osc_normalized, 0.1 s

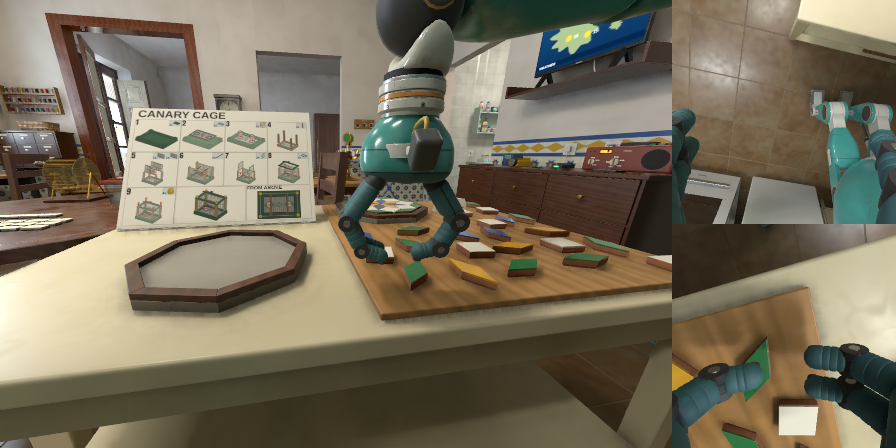R 396 -176 43, 0 0 -100, 37 93 0, 27, tips 0 -23 130, 12 21 131, -12 21 131. L 289 357 268, 0 0 -100, 0 -100 0, 126, tips 0 75 145, 12 -74 147, -12 -74 147. Base. Head -19 16. Camera 181 -30 155, 91 -31 -27, -32 -95 0

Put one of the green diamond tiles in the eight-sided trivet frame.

[0.003, -0.011, -0.001, 0.000, 0.000, 0.007, 0.57, 0.000, 0.000, 0.000, 0.000, 0.000, 0.000, 0.000, 0.000, 0.000, 0.000, 0.000, 0.000, 0.000, 0.000, 0.000, -1.00, 0.000, 0.000, 0.000, 0.000, 0.000, 0.000, 0.000, 0.000, 0.000, 0.000, 0.000, 0.000, 0.000, 0.000]
